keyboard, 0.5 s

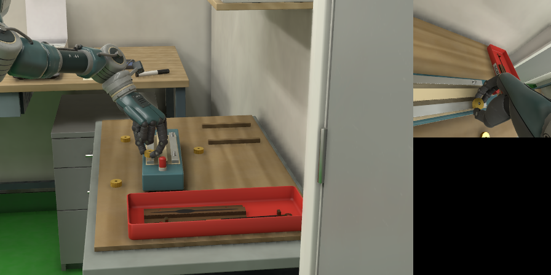R -128 542 1492, 0 100 0, 88 0 -48, 17, tips 15 28 124, 25 59 125, 6 59 125, -10 43 56, -22 42 51. Base. Camera 623, 0 32 95, 100 0 0

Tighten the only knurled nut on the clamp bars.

> a2 e50 z2 thumb -4 -19 5 index 3 12 4 middle 1 10 4
